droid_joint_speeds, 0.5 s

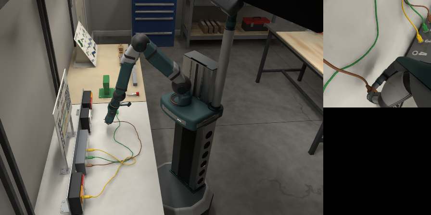R joints 39 37 128 -11 -89, 383 -306 65, -13 -67 -73, 72 45 -54, 2, tips 15 34 124, 16 58 125, 7 45 62. Torso joints 688. Base. Camera 1075 1021 1256, -52 -61 -59, -78 63 4

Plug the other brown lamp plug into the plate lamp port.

[-0.08, 0.23, -0.43, 0.30, -0.41, 1.00, 0.000, 0.000, 0.000, 0.000, 0.000, 0.000, 0.000, 0.000, 0.000, 0.000, 0.000, 0.000, 0.000]
